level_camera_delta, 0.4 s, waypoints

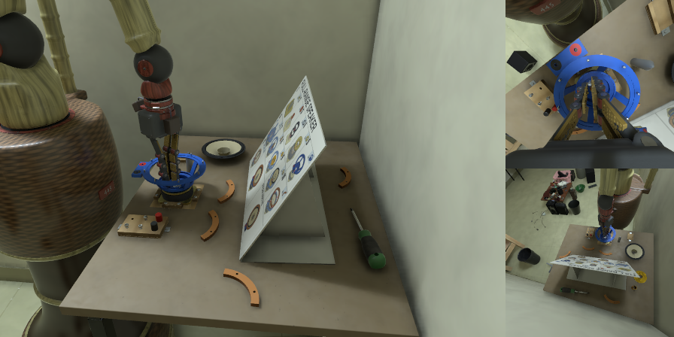R -215 476 808, 0 100 0, 60 0 80, 7. Camera 539, 0 49 87, 100 1 0

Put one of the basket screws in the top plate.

R500500500500500499515
